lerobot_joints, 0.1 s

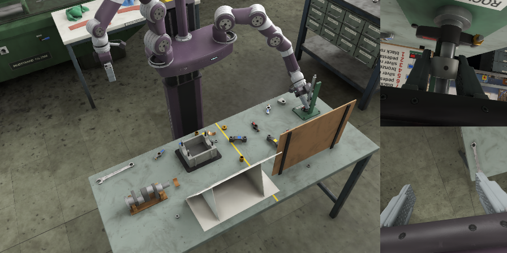R joints 79 -1 2 126 0 53 19, 112 -453 503, 0 0 -100, 99 -14 0, 94. L joints 61 88 41 27 99 48 -150, 440 541 68, 83 -2 -56, 2 100 -1, 39. Torso joints 922. Base. Camera 1342 -598 1364, -63 26 -73, 45 89 -7
{"right_j1.pos": 78.8, "right_j2.pos": -1.1, "right_j3.pos": 2.3, "right_j4.pos": 125.9, "right_j5.pos": -0.2, "right_j6.pos": 53.1, "right_j7.pos": 19.2, "right_grip.pos": 100, "left_j1.pos": 61.2, "left_j2.pos": 87.5, "left_j3.pos": 40.7, "left_j4.pos": 27.4, "left_j5.pos": 98.9, "left_j6.pos": 48.1, "left_j7.pos": -149.7, "left_grip.pos": 42, "t1.pos": 921.6, "forward.pos": 0.0, "left.pos": 0.0, "turn_left.pos": 0.0}

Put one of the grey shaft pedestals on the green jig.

{"right_j1.pos": 78.8, "right_j2.pos": -1.1, "right_j3.pos": 2.4, "right_j4.pos": 125.9, "right_j5.pos": -0.2, "right_j6.pos": 53.1, "right_j7.pos": 19.2, "right_grip.pos": 100, "left_j1.pos": 61.1, "left_j2.pos": 91.3, "left_j3.pos": 38.3, "left_j4.pos": 25.5, "left_j5.pos": 98.7, "left_j6.pos": 47.7, "left_j7.pos": -149.0, "left_grip.pos": 36, "t1.pos": 921.6, "forward.pos": 0.1, "left.pos": 0.0, "turn_left.pos": 0.0}
